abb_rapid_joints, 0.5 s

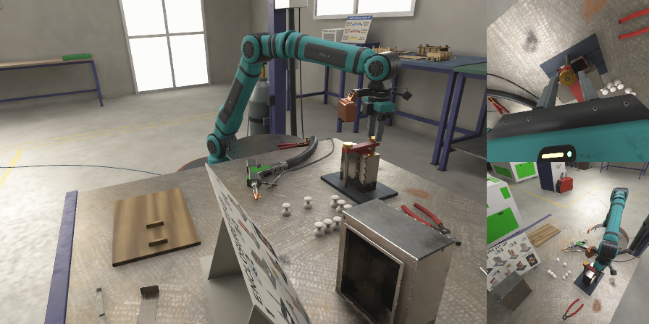R joints -25 27 72 0 81 124, 841 368 182, 0 0 -100, 99 -15 0, 40. Camera 1716 -324 562, -88 24 -40, 28 96 -5
MoveAbsJ [-25.3,26.9,71.8,-0.1,81.1,123.8], vmax, fine, tool0;
g_MoveTo 40.2;

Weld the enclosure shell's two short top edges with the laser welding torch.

MoveAbsJ [-23.0,18.2,79.7,-1.0,72.9,92.0], vmax, fine, tool0;
g_MoveTo 54.2;
